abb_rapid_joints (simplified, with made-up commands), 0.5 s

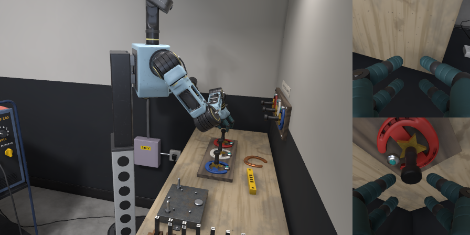R joints 34 17 -61 101 22 -82 -49, 472 5 121, 39 17 -90, -38 93 1, 39, tips 19 -28 131, 19 28 131, -19 27 131, -19 -27 131. L joints -7 35 -12 126 20 -88 4, 424 267 123, 38 5 -92, -85 41 -33, 21, tips 19 19 131, 19 -19 131, -19 -19 131, -19 19 131. Torso joints 824. Base. Camera -154 -1258 609, 24 92 -30, 97 -25 3
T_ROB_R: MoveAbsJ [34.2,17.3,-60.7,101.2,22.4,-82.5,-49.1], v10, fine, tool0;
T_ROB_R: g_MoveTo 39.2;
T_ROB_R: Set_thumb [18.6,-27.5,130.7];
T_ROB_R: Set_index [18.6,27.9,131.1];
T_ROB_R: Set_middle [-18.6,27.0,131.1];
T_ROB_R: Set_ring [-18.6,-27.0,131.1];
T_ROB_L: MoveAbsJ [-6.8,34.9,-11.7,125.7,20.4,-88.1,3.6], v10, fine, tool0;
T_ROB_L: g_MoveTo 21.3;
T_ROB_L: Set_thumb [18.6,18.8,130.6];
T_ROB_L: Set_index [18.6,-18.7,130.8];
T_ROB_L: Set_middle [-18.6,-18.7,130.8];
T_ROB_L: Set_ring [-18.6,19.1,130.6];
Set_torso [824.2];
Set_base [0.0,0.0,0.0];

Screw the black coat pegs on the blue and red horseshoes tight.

T_ROB_R: MoveAbsJ [34.2,17.3,-60.7,101.3,22.4,-82.7,-49.1], v10, fine, tool0;
T_ROB_R: g_MoveTo 39.8;
T_ROB_R: Set_thumb [18.6,-27.3,130.7];
T_ROB_R: Set_index [18.6,28.0,131.0];
T_ROB_R: Set_middle [-18.6,27.2,131.2];
T_ROB_R: Set_ring [-18.6,-27.2,131.1];
T_ROB_L: MoveAbsJ [6.0,58.1,-31.4,125.9,32.4,-77.8,24.3], v200, fine, tool0;
T_ROB_L: g_MoveTo 17.1;
T_ROB_L: Set_thumb [18.6,16.8,131.1];
T_ROB_L: Set_index [18.6,-17.0,130.9];
T_ROB_L: Set_middle [-18.6,-17.0,130.9];
T_ROB_L: Set_ring [-18.6,17.4,130.6];
